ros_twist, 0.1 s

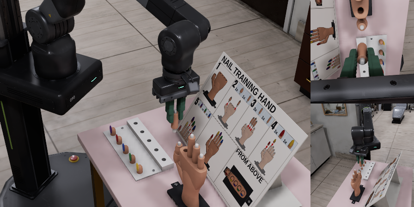R 606 -198 233, -1 0 -100, -57 -82 0, 18. Camera 1022 -1111 1018, -37 71 -60, 89 46 0

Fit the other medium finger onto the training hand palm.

twist: {linear: {x: 0.138, y: -0.110, z: 0.027}, angular: {x: 0.00, y: 0.00, z: 0.00}}
gripper: {position: 0.000}
